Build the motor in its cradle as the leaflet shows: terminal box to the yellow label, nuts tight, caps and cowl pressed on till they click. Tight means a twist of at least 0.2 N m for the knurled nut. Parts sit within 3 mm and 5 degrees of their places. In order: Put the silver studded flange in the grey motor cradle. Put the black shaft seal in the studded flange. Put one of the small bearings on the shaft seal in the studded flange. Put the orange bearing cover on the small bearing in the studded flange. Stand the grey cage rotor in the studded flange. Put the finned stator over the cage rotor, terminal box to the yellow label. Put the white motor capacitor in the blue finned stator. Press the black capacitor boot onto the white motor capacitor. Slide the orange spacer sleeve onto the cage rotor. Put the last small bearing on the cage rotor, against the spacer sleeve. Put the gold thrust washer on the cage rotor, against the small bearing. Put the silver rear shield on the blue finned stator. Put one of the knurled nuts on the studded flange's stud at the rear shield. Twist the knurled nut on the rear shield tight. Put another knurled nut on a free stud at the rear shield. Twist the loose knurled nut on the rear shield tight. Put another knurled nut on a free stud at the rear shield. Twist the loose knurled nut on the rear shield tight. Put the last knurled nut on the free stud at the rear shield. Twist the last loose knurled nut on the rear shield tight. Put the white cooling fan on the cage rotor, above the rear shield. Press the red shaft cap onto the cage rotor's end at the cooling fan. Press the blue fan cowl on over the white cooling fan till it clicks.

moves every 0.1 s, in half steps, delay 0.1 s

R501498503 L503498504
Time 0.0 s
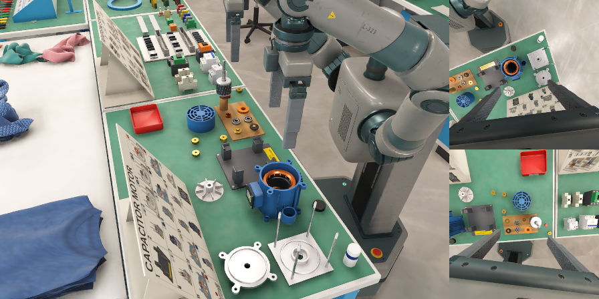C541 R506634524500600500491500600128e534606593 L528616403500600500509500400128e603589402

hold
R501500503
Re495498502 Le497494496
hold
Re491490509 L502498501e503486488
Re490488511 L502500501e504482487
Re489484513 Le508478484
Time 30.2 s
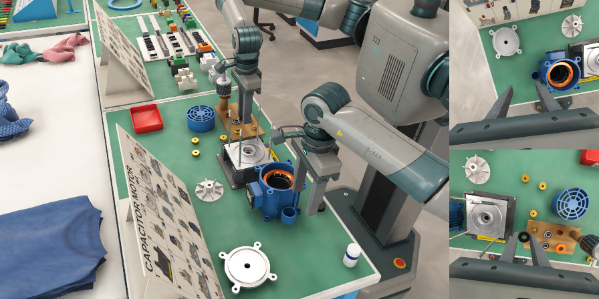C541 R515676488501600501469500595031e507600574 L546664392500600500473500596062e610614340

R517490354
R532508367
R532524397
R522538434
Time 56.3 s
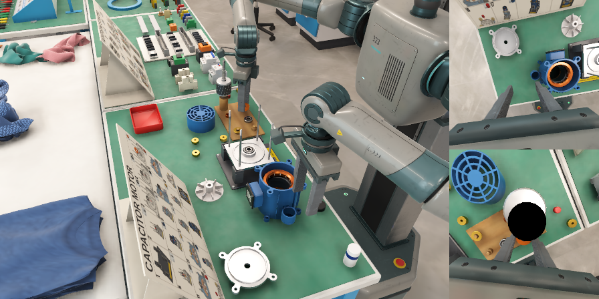C541 R518692532500600500532500595043e523611615 L546664393500600500473500596062e610614340

R486428358500464500500e432448357
R487440337500456500500e432456338
R486446327499450502500e440464328
R489454324497448501500e451472325
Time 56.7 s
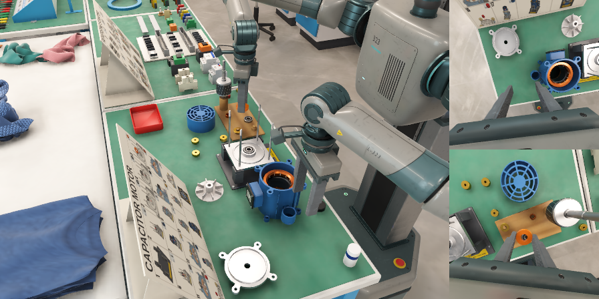C541 R515681512501600501516499599043e513603596 L546664393500600500473500596062e610614340

R492458322497448501500e462480323
R503464322497450501500e474482325
R513474327497454501500e485490324
R526492346497462501500e494500342
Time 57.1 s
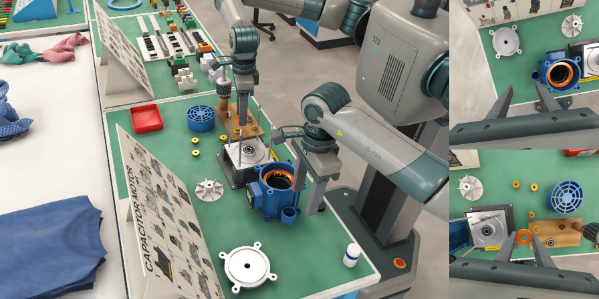C541 R513674484501600501488499599043e506599568 L546664393500600500473500596062e610614340

R532510374497470501500
R526528416497480501500
R518540453
R509534480
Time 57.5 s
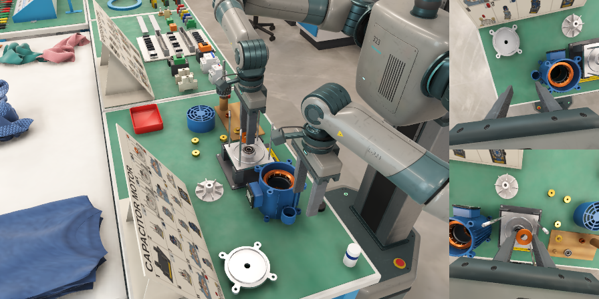C541 R517675462500600501470499595043e505599546 L546664392500600501473500596062e610614340

R504522493
hold
hold
hold
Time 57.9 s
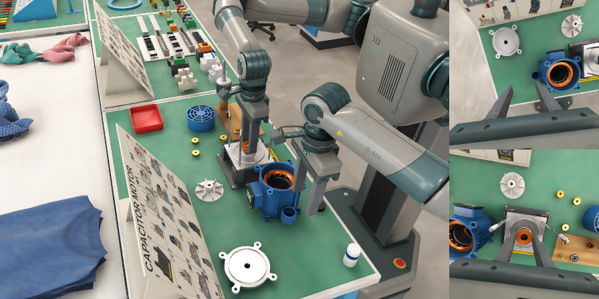C541 R518679460500600500468500595043e505602543 L546664393500600500473500596062e610614340

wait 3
R501500504
R501502504
R501506504
R501508503
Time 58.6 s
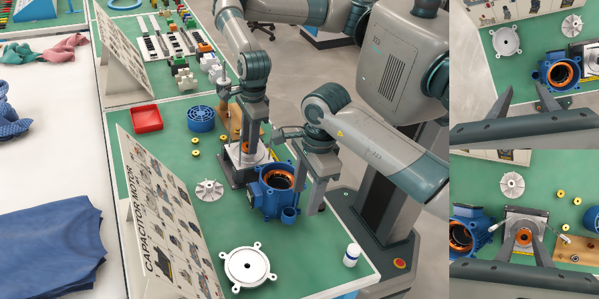C541 R518680460500600500468500595043e505603543 L546664392500600501473500596062e610614340

R501510503
R501512503
R501512503
R501510503
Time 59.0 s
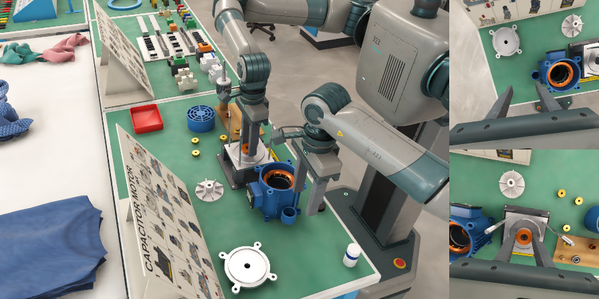C541 R518681460500600500468500595043e505604543 L546664392500600501473500596062e610614340

R501498503
hold
hold
hold
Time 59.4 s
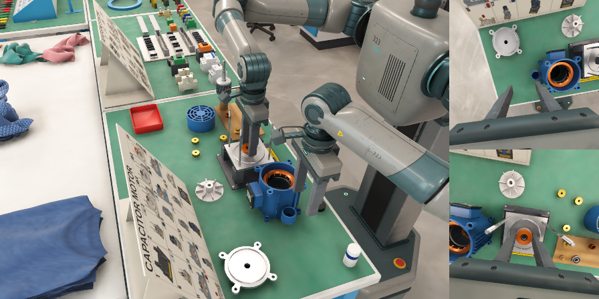C541 R518681460500600500468500595043e505604543 L546664392500600501473500596062e610614340

hold
hold
R501498503500500500514
R501498503500500500513
hold
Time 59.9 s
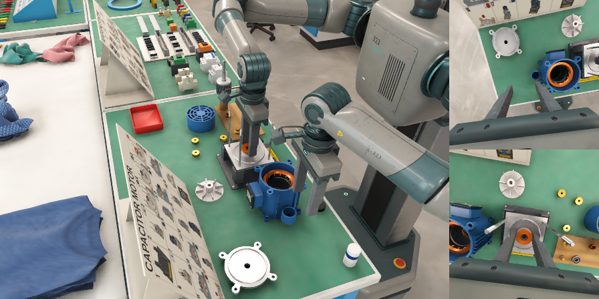C541 R518681460500600500468500595056e505604543 L546664392500600501473500596062e610614340

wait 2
R501494503
R501492503
R501474504
R499454510
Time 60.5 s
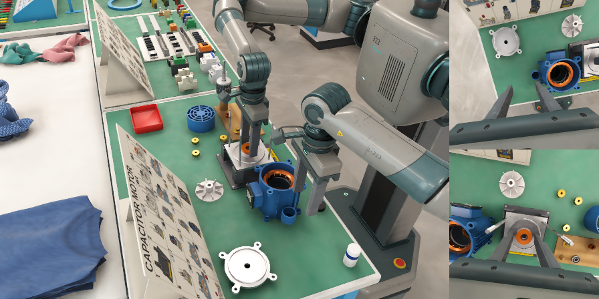C541 R518681460500600500468500595056e505604543 L546664392500600501473500596062e610614340

R494426532
R489404559
R479396594
R471398623e512448622
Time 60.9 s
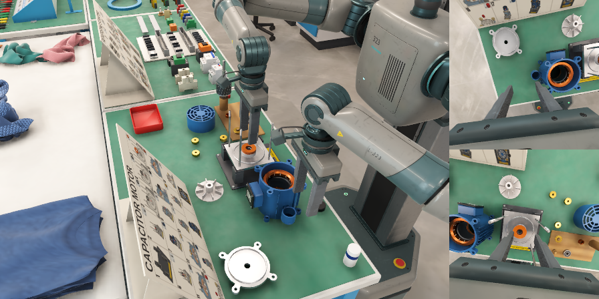C541 R517670465500600500468500595056e505599548 L546664392500600501473499596062e610614340

R466408647e518458641
R462420658e526468656
R461430666
R460440670
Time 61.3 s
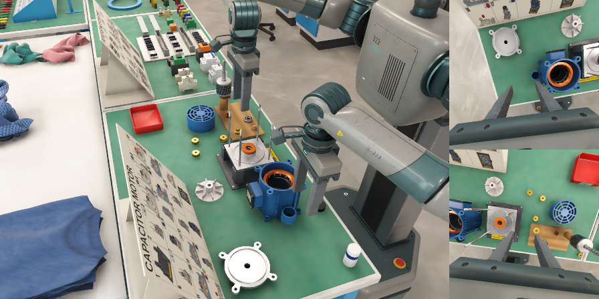C541 R511656486500600499468501595056e508591569 L546664393500600501473499596062e610614340

R459446672
R459450672
R461458668e559510638
R463466661e561512626
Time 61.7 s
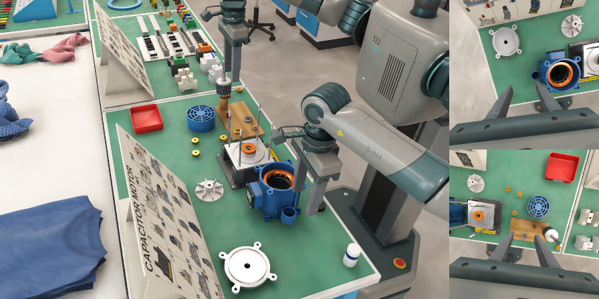C541 R505647513500600499468501595056e515591594 L546664393500600501473500596062e610614340

R469480635
R476496604
R484506566
hold
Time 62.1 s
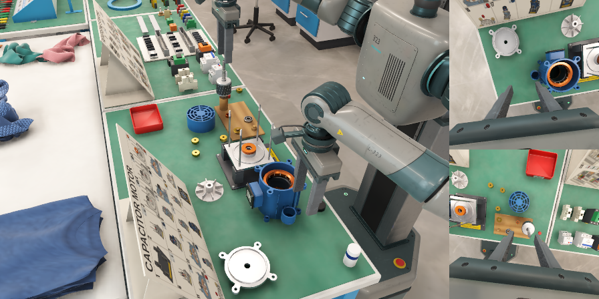C541 R500644533500600499468501595056e524593612 L546664393500600500473500596062e610614340

hold
hold
hold
hold
hold
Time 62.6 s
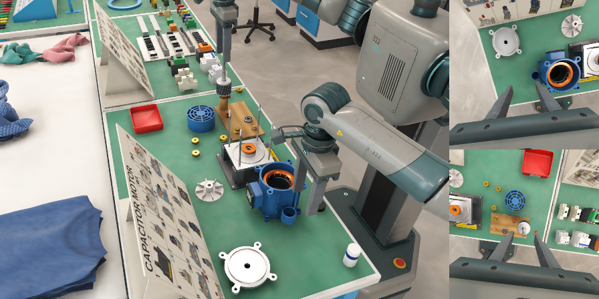C541 R499645536500600500468500595056e526594615 L546664393500600500473500596062e610614340

R504524501500500500474
R506548502
R506562502
R506558502
R504540501
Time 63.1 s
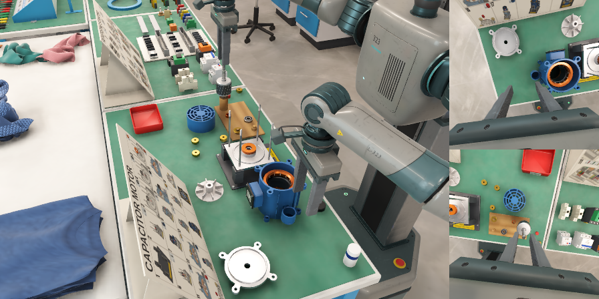C541 R499651536500600500468500595030e526597616 L546664393500600500473500596062e610614340

hold
hold
hold
hold
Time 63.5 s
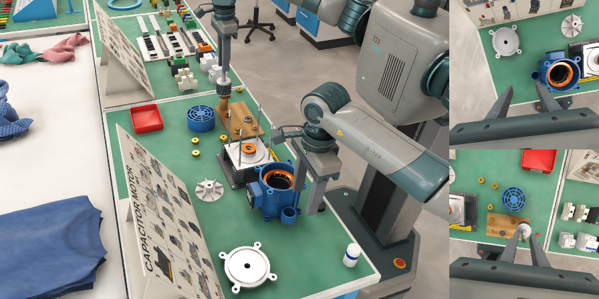C541 R500656536500600500468500595030e526600616 L546664393500600500473500596062e610614340

hold
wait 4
R503498499500500500470
hold
hold
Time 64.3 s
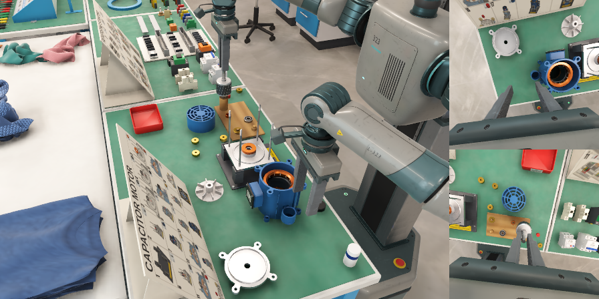C541 R500656536500600500468500595009e526600616 L546664393500600500473500596062e610614340

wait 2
R502496501
R502488501
R502474501
R502456501
R502436501
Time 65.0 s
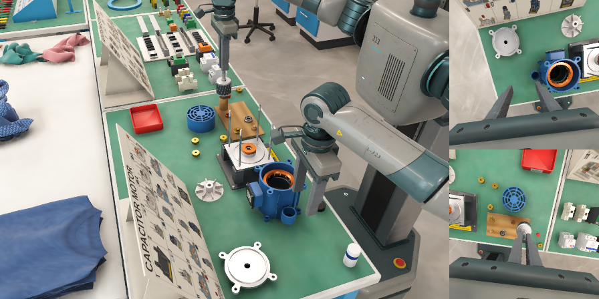C541 R500656536501600500468500595009e526599616 L546664393500600500473500596062e610614340

R504420499e502460488
R505416497
R506418487
R508420469
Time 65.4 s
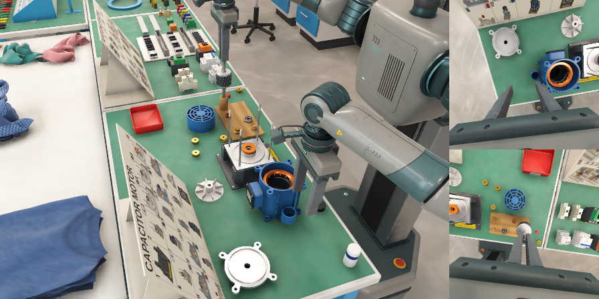C541 R500646536501600500468500595009e526595615 L546664393500600500473500596062e610614340

R515424442
R522426410
R529432383
R535438358e458438374
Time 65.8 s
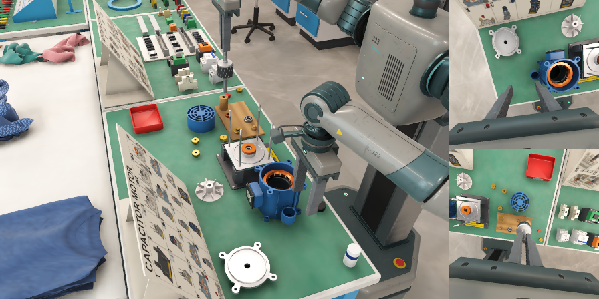C541 R501635529501600500468500595009e523588608 L546664393500600500473500596062e610614340

R538444344e461438358
R540450336e467440348
R541454334e473446341
R543458333e481452337
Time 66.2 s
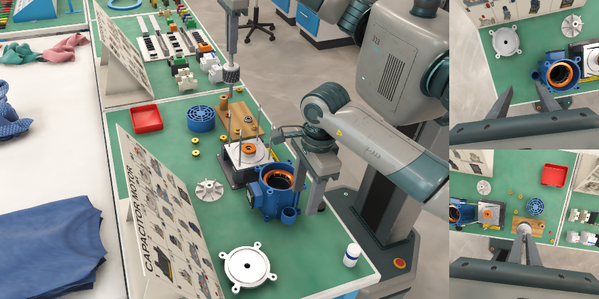C541 R506627506501600500468500595009e517579588 L546664393500600500473500596062e610614340

R544462338e490458341
R543470348e498466349
R540478368e504474368
R536490392e505484390
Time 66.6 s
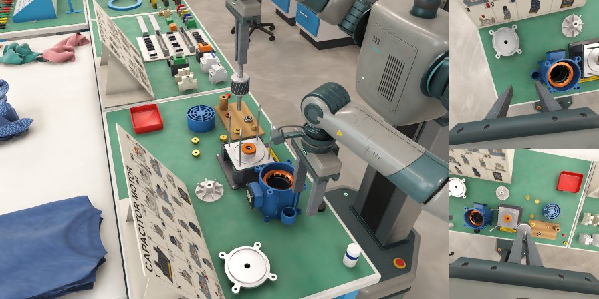C541 R512621480501600500468500595009e515571563 L546664392500600500473500596062e610614340

R530506415e504496413
R524528434e498510436
R518550453e491524451
R513570468e486536466
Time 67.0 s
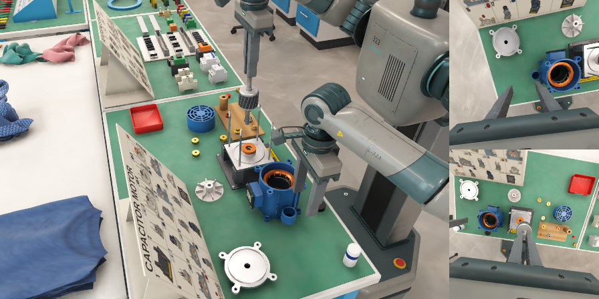C541 R517622464500600500468500595009e515570548 L546664392500600501473500596062e610614340

R510574482e484540478
R507564492e485536487
R505544497e488528492
R504522501e493516496
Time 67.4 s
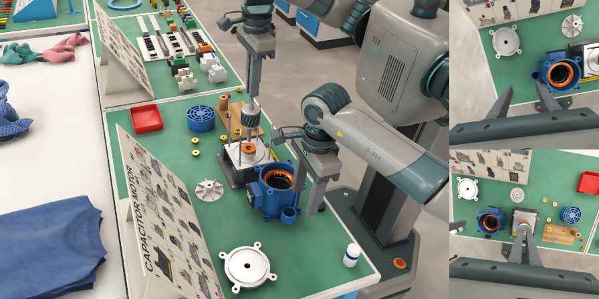C541 R518634460500600500468500595009e513575544 L546664392500600501473500596062e610614340

R503508503e497508497
hold
hold
hold
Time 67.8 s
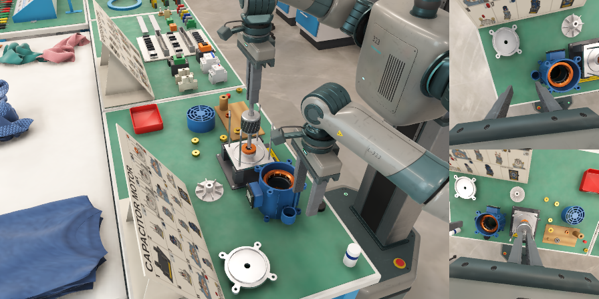C541 R518638459500600500468500595009e512577544 L546664392500600501473500596062e610614340

hold
hold
hold
hold
R503492505
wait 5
R503494505
R503496505
R503502505
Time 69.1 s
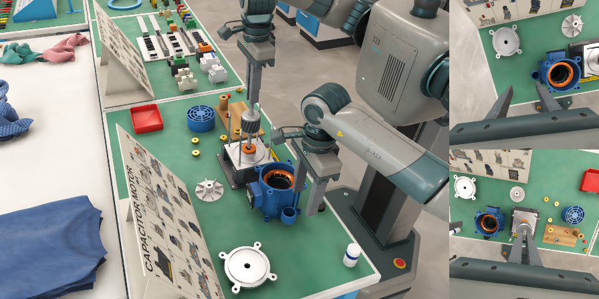C541 R518638460500600500468500595009e512577544 L546664392500600501473500596062e610614340

R503506503
R501508503
R501508503
R501508503
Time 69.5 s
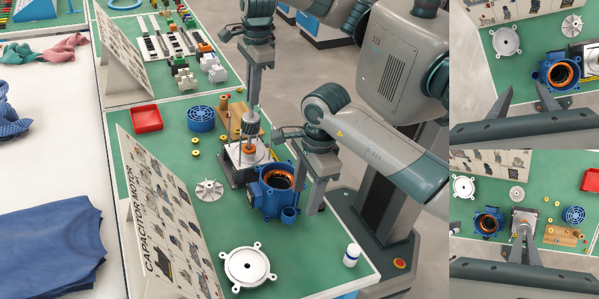C541 R518640460500600500468500595009e512578545 L546664392500600501473500596062e610614340

R503508503
R503508503
R503508503
R503510503
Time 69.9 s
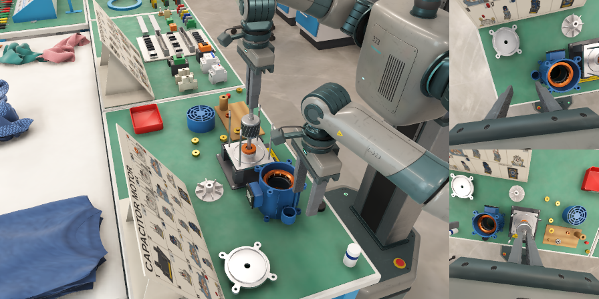C541 R518642460500600500468500595009e511579545 L546664392500600501473500596062e610614340

R503510503
R501508503
R501508503
R501508503
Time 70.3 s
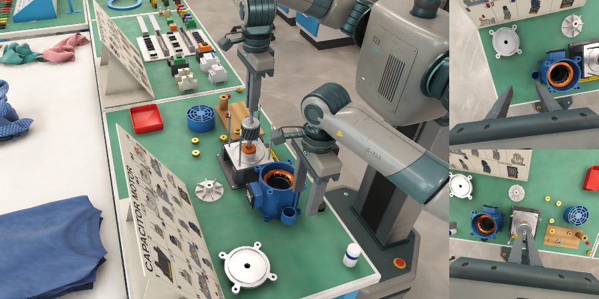C541 R518645460500600500468500595009e511580545 L546664392500600501473500596062e610614340

R503508503
R503508503
R503508503
R501510504
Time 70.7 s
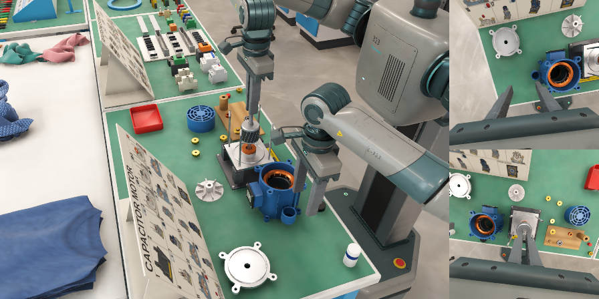C541 R518647460500600500468500595009e510582545 L546664392500600501473500596062e610614340

R501510504
R501510504
R501508503
R503508503
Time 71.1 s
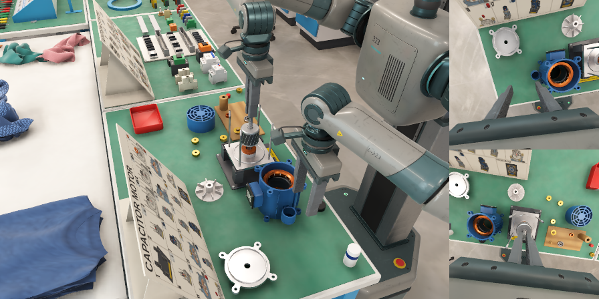C541 R518650460500600500468500595009e510583545 L546664392500600501473500596062e610614340

R503508503
R503508503
R503508503
R501508503
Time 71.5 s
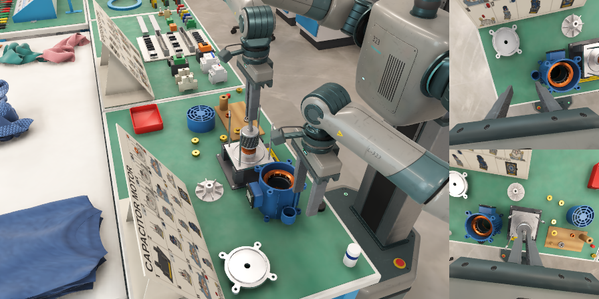C541 R518652460500600500468500595009e509585545 L546664392500600501473500596062e610614340

R501506503
hold
R501492503
hold
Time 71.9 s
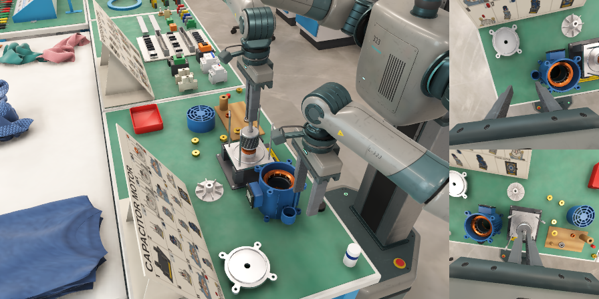C541 R518653460500600500468500595009e509585545 L546664392500600501473500596062e610614340

hold
hold
hold
hold
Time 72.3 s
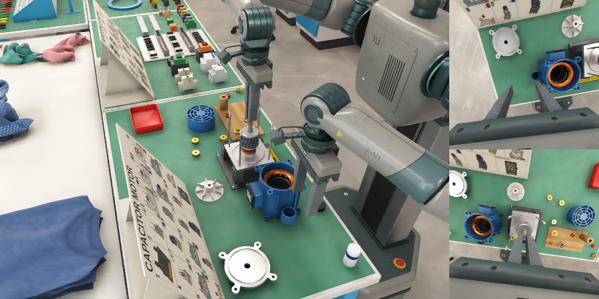C541 R518653460500600500468500595009e509585545 L546664392500600501473500596062e610614340

R501498503500500500525 L501496503500500500540
L501498503500500500540
L501498503500500500540
L501498503500500500533
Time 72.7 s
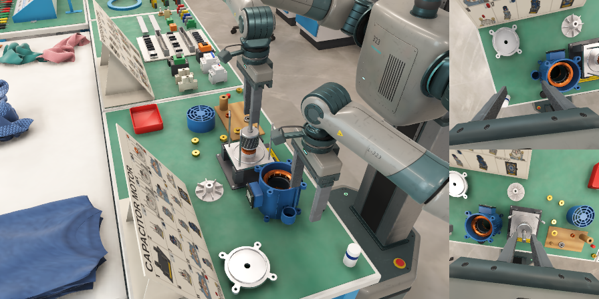C541 R518652460500600500468500595034e509585545 L546664392500600501473499596102e610614340

R501500503 L501498503
hold
hold
hold
R503496503
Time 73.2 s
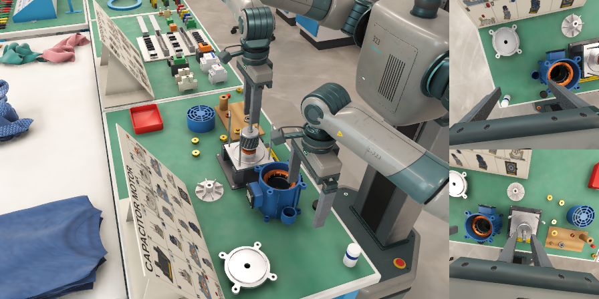C541 R518653460500600500468500595034e509585544 L546664392500600501473499596128e610614340

R501494503
R501478503
R501456503
R502426507500498500500 L497496514
R501396511500494500500 L490496535
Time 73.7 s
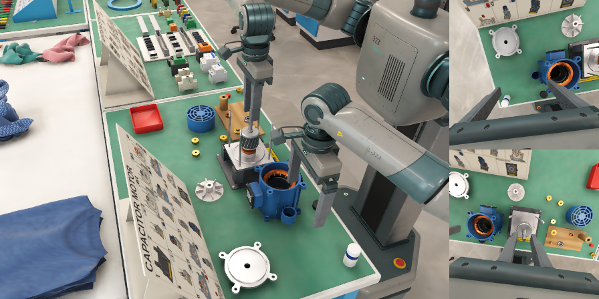C541 R518649460500600500468500595034e509584545 L546664392500600501473499596128e610614340

R498388518499490502500 L479494569
R495402528500488500500 L467494605
R492438542500484500500e509474530 L459496628
R487480557500482500500 L457502635
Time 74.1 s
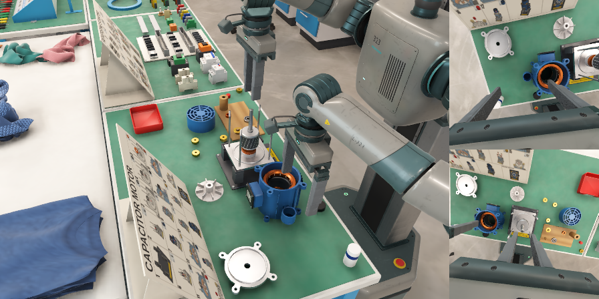C541 R518633462500600500464500593034e512577546 L542663403500600501473499596128e603614343

R482520578500474500500 L462512620
R476552604500464500500 L474524590e427504549
R470574627500452500500 L485528558e456512530
R467584643500444500500 L494520532e478508516
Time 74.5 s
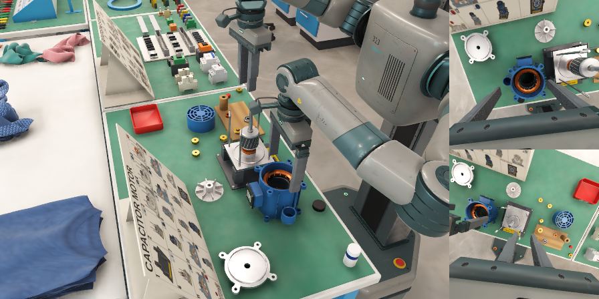C541 R515636474500600500450500587034e511579556 L537666420501600500473500596128e586614352

R466590651500440500500
R465592655502438501500
R465594655502438501500
R465594655502440501500e533582646 L502500501
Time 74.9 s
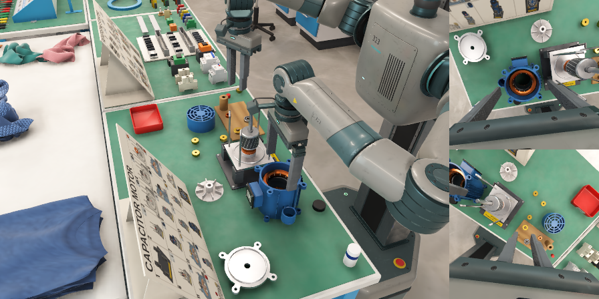C541 R509650498500600499425500566034e510591580 L536668423500600500473500596128e584614354

R466590651502444501500e543572637
R469584642502452501500e550562628
R475570620502462501500
R480554590500474500500
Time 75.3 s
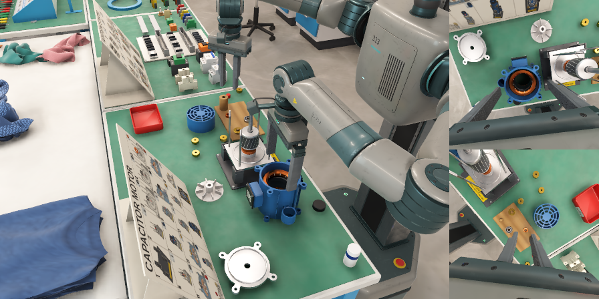C541 R503665521500600500409500542034e516603602 L536668423500600501473500596128e584615354

R489534559500484500500
R494518532
hold
hold
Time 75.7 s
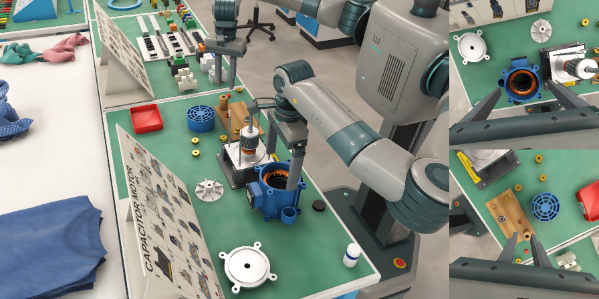C541 R501671530500600499406501533034e522608613 L536668423500600501473500596128e584615354

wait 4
R503498497 L503498499
hold
hold
hold
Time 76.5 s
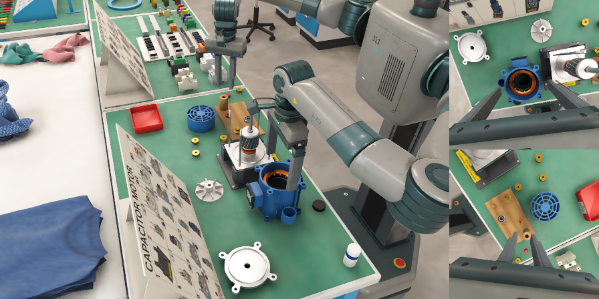C541 R501671530500600500406500533034e522608613 L536668423500600501473500596128e584615354

R503498499
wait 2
L503520499
L503542499
L503570499
L503582499
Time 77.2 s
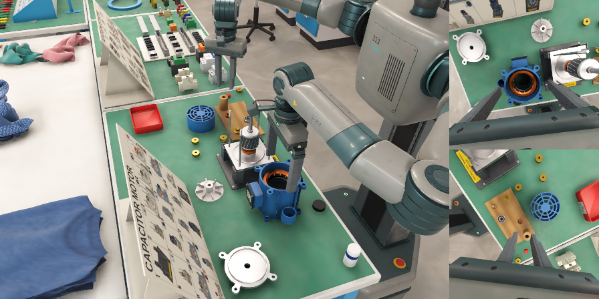C541 R501671530500600500406500533034e522608613 L536670423500600501473500596128e584616354

L503576499
L502560501
L504536501
hold
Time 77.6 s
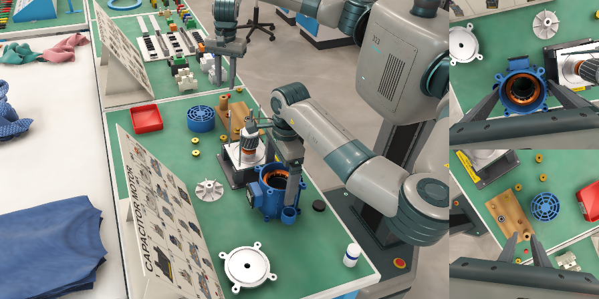C541 R501671530500600500406500533034e522608613 L536682423501600501473500596128e585623354

hold
hold
hold
L503498499499500502460
